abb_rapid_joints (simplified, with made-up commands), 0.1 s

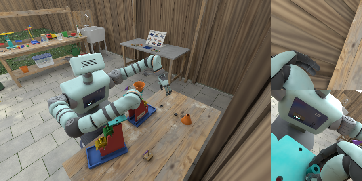R joints 113 31 -57 71 -103 145 53, 453 1 325, -10 -13 -99, -89 45 3, 11, tips 13 27 104, 20 49 106, 6 51 105. L joints 105 88 -53 108 116 -99 55, 559 284 372, 10 19 -98, -94 34 -3, 49, tips 13 -9 104, 18 -70 106, 3 -69 105. Torso joints 125. Base. Camera 886 -314 867, -57 58 -59, 73 69 -3
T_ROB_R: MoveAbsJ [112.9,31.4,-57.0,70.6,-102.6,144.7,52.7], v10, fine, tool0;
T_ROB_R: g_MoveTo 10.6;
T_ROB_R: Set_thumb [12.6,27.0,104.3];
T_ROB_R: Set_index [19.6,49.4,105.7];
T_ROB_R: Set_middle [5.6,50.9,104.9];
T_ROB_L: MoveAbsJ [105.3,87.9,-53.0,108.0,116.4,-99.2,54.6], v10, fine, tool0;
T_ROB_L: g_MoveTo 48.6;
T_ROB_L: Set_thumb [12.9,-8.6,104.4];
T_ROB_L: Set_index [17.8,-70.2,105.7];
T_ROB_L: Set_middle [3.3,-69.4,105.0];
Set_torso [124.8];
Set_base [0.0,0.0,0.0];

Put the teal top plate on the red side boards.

T_ROB_R: MoveAbsJ [112.8,31.3,-56.9,70.7,-102.7,144.2,52.8], v20, fine, tool0;
T_ROB_R: g_MoveTo 0.0;
T_ROB_R: Set_thumb [14.3,43.6,98.4];
T_ROB_R: Set_index [18.0,40.3,102.4];
T_ROB_R: Set_middle [5.1,42.9,101.8];
T_ROB_L: MoveAbsJ [105.2,88.0,-53.0,108.0,116.4,-99.1,54.5], v10, fine, tool0;
T_ROB_L: Set_thumb [12.9,-8.9,104.4];
T_ROB_L: Set_index [17.7,-69.6,105.7];
T_ROB_L: Set_middle [3.4,-69.6,105.0];
Set_base [0.0,-0.1,0.0];
